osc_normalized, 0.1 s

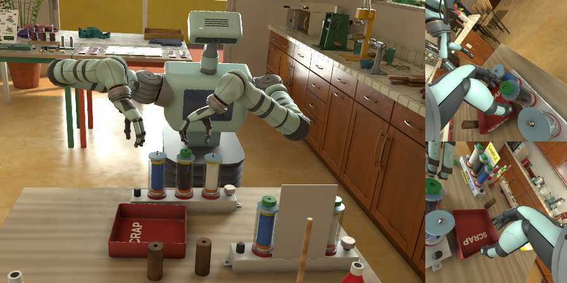R 517 -264 1050, 0 1 -100, 87 50 1, 48, tips 13 9 104, 20 70 105, 5 69 106. L 463 -80 1030, 0 0 -100, 1 100 0, 48, tips 13 -9 105, 20 -69 105, 5 -70 105. Base. Camera 1698 -222 1518, -92 14 -37, 13 99 7

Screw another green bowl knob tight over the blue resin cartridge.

[0.000, 0.004, 0.001, 0.000, 0.000, 0.000, -0.20, 0.000, 0.000, 0.000, 0.000, 0.000, 0.000, 0.000, 0.000, 0.000, 0.023, 0.140, 0.036, -0.001, -0.002, 0.113, -0.19, 0.000, 0.000, 0.000, 0.000, 0.000, 0.000, 0.000, 0.000, 0.000, 0.000, 0.000, 0.000]
